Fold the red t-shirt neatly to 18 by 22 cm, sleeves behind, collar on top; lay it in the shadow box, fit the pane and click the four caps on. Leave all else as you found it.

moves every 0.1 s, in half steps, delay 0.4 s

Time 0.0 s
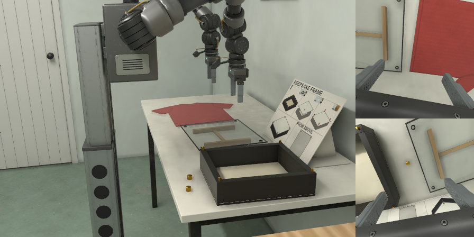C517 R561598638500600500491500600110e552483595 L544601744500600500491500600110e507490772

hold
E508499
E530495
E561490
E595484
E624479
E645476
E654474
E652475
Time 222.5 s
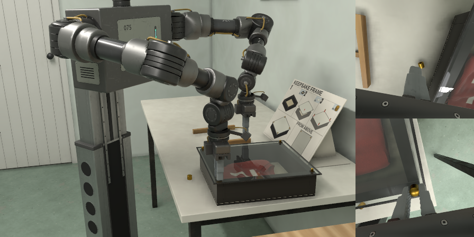C517 R531636531500600500513500401017e493537494 L569633627499600500513500401000e590531675

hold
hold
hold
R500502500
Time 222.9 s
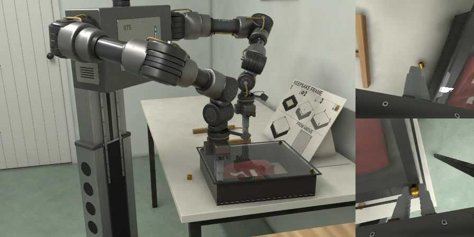C517 R531636531500600500513500401017e493537494 L569633627499600500513500401000e590531675

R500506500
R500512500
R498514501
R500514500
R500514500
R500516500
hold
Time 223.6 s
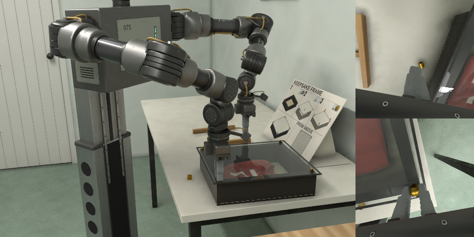C517 R531636531501600500512500401017e493537494 L569633627499600500513500401000e590531675

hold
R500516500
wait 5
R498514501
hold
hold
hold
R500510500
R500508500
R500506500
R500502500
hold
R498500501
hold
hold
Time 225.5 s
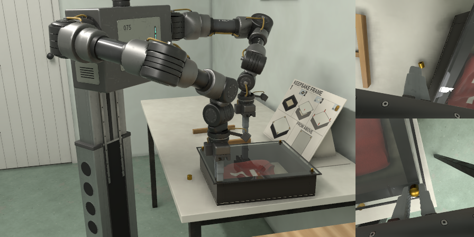C517 R531636531501600500512500401017e493537494 L569633627499600500513500401000e590531675

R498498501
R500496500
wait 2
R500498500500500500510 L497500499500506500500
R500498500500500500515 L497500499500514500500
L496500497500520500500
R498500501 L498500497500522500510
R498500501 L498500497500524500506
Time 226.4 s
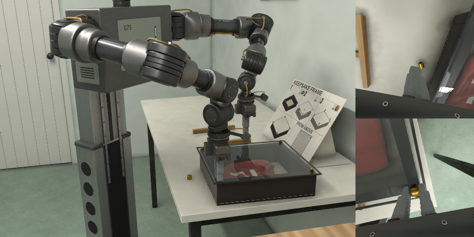C517 R531636531500600500513500401017e493537494 L569633627499600500512500401000e590531675

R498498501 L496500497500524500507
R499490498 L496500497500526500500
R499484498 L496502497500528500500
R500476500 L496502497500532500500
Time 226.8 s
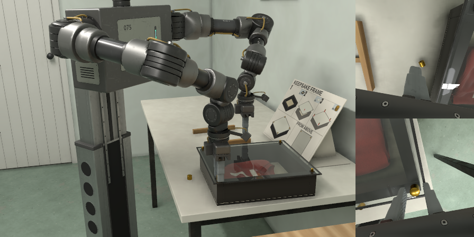C517 R531636531500600500513500401032e493537494 L568633627499600500498500400000e590531674

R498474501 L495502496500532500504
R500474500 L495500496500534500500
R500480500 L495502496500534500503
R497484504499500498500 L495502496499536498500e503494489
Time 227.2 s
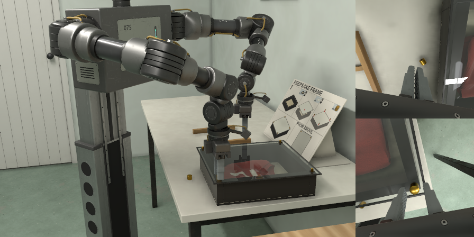C517 R531634531501600500512500401032e493536494 L568633626499600500481500402004e590531673

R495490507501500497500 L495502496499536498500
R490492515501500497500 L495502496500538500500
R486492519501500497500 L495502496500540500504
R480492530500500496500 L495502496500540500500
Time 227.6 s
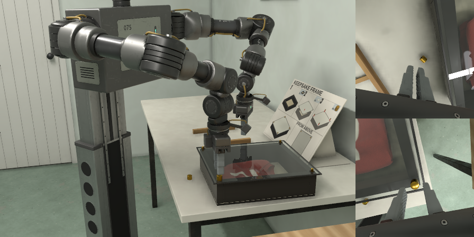C517 R531629531501600500513500401032e493533493 L567633625499600500460500409008e590532672

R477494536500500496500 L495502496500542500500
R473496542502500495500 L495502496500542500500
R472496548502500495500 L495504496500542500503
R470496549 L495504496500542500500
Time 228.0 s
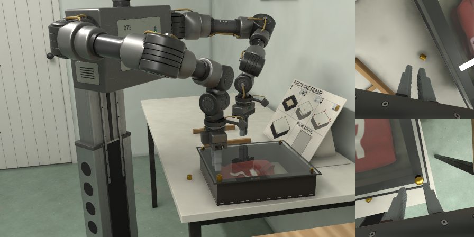C517 R529628534503600500513500401032e492532493 L566634625500600500437500422012e591531670

R470496549500500496503 L494504494500542500500
R473498547500498496500 L495504496499542498500
R475500546502498495500 L495504496499542498503
R476502543502500495500 L495506496499544498500
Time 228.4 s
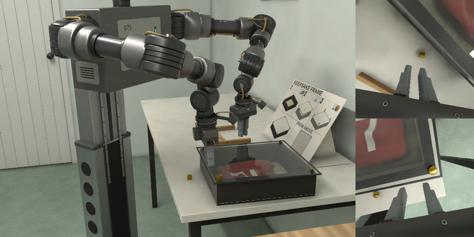C517 R524627542507600501512500401032e493533493 L565635624500600500418500442015e591532668

R476504543502500495500 L495506496499544498500e500500488
R478508542502500495500 L495508496499542498500
R479512544501500493500e519510535 L497508495499542498500
R479514544501500493500e523500537 L497510495499542498500
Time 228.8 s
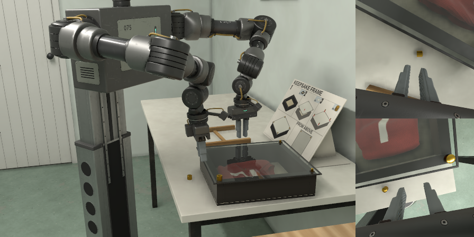C517 R519626551510600501513500401035e495534497 L564635623501600500405501468018e591533667

R480516546501500493500e526496543 L498510497499540498503
R482518542502500495500e523500545 L496512497499540498500
R483518539502500495500e518514540 L496512497499540498504e496514500
R484520537502500495500 L495512496501540497500e499520503
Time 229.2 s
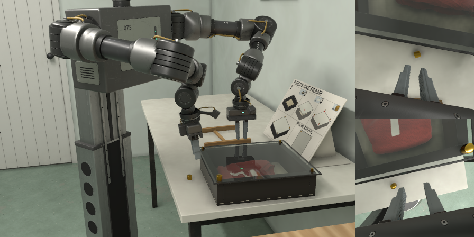C517 R515628560514599502513500401035e498537502 L564637622502600499400502496018e591533665

R485520536501498493500 L495512496501538497500e500516500
R490522531 L495512496499536498500e499510498
R492522530500500496500 L496514497499536498500
R494526526 L498514497499534498500
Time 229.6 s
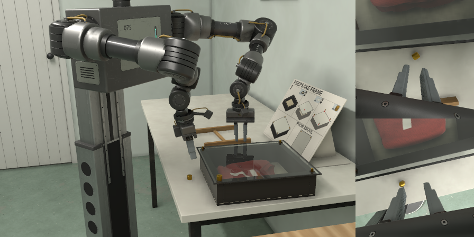C517 R511632569518598503513500401035e503539512 L563640621503600498404503526022e591536664

R494528526 L498514497499534498503
R496532521 L498512497500532500500
R495532516 L496512497500530500500
R496530509 L496512497499528498500
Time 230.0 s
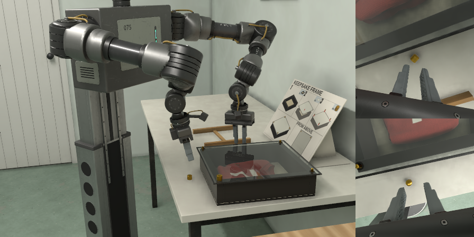C517 R509637575521598503513500401035e505544518 L562642621504600497413505549022e591538664

R497528504 L496510497499526498500
R498528501 L498510497499524498500
R500526500e486534492 L498508497500522500500
R500524500e483538491 L497510499500520500500
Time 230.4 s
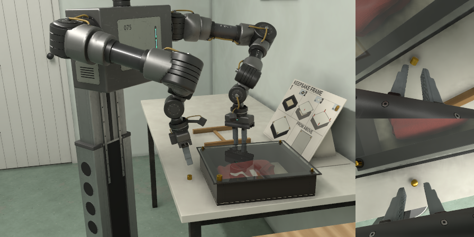C517 R509643578521598503513500401035e505549521 L562645620503600496425505566025e591540664

R500520500e482536489 L497508499502518499500
R500512500 L499504498501512497500
hold
L500500500
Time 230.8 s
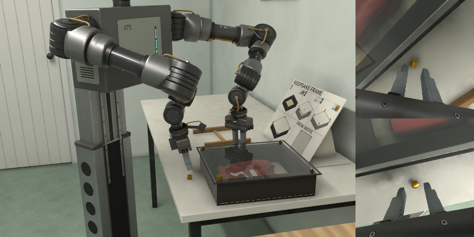C517 R509647578521598503513500401035e503553521 L562646620503600495434506575025e590541664

hold
hold
R500502500500500500497 L500502500
R500506500 L500506500
R500510500 L500510500498500501500
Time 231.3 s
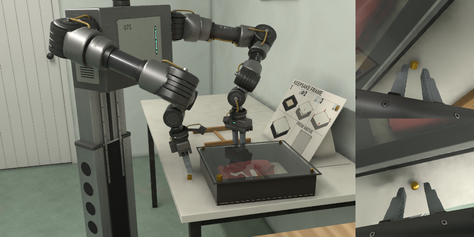C517 R509649578521598503513500401035e501558520 L561647619504600496440506580025e590542663

R500510500 L502512499
R500510500 L502512499
R500510500 L501512497
R500510500 L499512498
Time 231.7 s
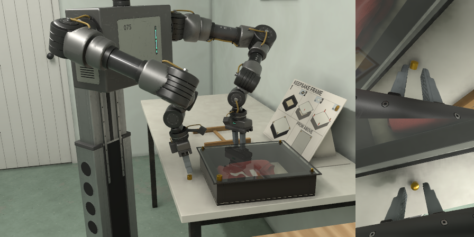C517 R509650578521598503513500401032e501559520 L562648619504600495440506580025e590543663

R500510500502500499497 L499512498
R500510500502500499497 L500514500
R500510500500500500500e491518496 L502514499
R500510500 L502512499
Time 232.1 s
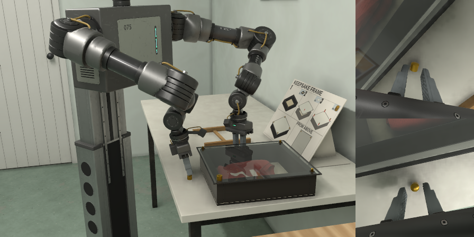C517 R509652578521598503513500401032e500560520 L562650619504600495440506580025e590544663

R500510500 L500512500
R499510498 L499512498
R498510501 L499512498
R498510501 L499512498
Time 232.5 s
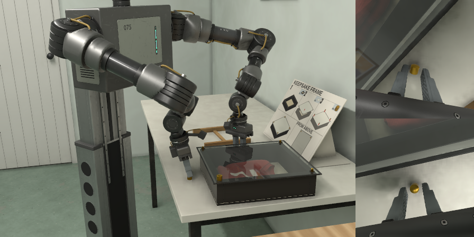C517 R509654578522598503513500401029e499562519 L562653619504600495440506580025e589546663

R500508500 L500512500
R500508500 L500512500
R500508500 L500512500
R500508500 L500510500
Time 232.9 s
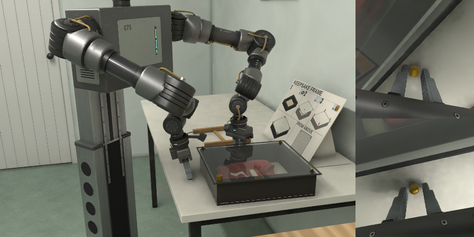C517 R509656578521598503513500401029e498564519 L562655619504600495440506580025e589548663

L500506500
hold
hold
R500500500500500500494 L500500500500500500494
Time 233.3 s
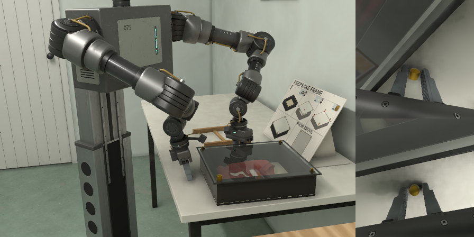C517 R509658578521598503513500401029e497565519 L562658619504600495440506580025e589549662

hold
hold
R500498500500500500494 L499500498500500500494
hold
R500500500500500500494
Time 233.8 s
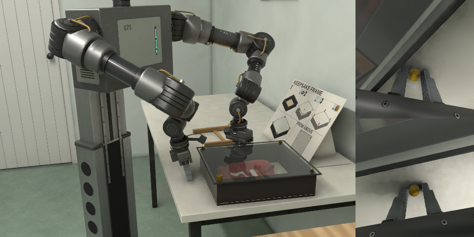C517 R509658578521598503513500401023e497566519 L562658619504600495440506580019e589550662

L500500500
L500500500500500500494
hold
hold
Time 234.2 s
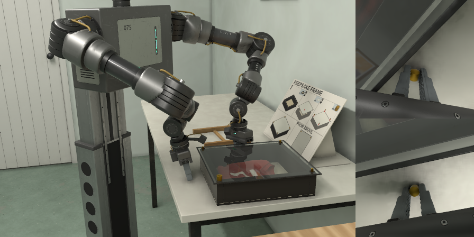C517 R509658578521598503513500401018e497566519 L562658619504600495440506580017e589550662

R498492501 L499482503
R498484501 L500464504e502486520
R498476501 L500450504e503478521
R497474499 L498446505
R497472499 L498446501497496502500
R499472498 L501444497490492503500
